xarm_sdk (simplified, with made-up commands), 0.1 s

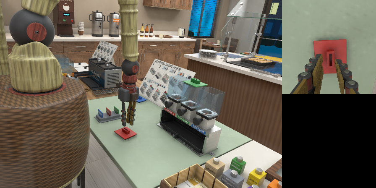R 412 -56 836, 0 0 -100, -100 2 0, 24. Base. Camera -195 -728 1337, 67 65 -36, 72 -69 8
arm.set_servo_cartesian([411.7, -56.1, 836.3, 179.9, -0.1, -91.2])
arm.set_gripper_position(157)
base.move(0.0, 0.0, 0.0)

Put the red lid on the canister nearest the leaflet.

arm.set_servo_cartesian([410.5, -55.8, 830.6, 179.9, -0.1, -91.2])
